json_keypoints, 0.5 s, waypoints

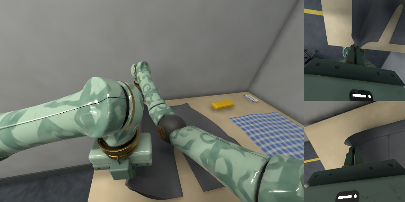R 700 -214 895, 20 -1 -98, -29 -95 -5, 5. L 329 -46 979, -1 -2 -100, -37 -93 2, 4. Base. Head -26 35. Camera 189 -38 1290, 73 -35 -58, -44 -90 0
{"right": {"points": [675.7, -212.6, 1012.7, 703.8, -202.2, 895.9, 696.5, -226.1, 894.7]}, "left": {"points": [330.6, -43.8, 1098.6, 325.1, -57.0, 978.8, 333.8, -34.9, 978.3]}, "base": [0.0, 0.0, 0.000], "head": [-0.450, 0.619]}

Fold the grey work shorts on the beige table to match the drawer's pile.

{"right": {"points": [676.1, -212.1, 1013.2, 703.6, -201.2, 896.1, 695.9, -226.2, 894.9]}, "left": {"points": [329.5, -43.8, 1098.3, 323.7, -58.2, 978.6, 333.0, -33.9, 978.0]}, "base": [-13.8, -37.0, 0.023], "head": [-0.449, 0.624]}
